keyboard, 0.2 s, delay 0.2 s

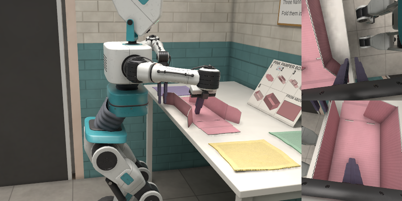R 254 517 1639, -10 90 42, 97 0 22, 0. L 72 507 1792, 1 100 0, -97 1 -24, 20. Base. Camera 536, 0 27 96, 100 -1 0

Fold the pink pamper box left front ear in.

L> d20 w15 z25
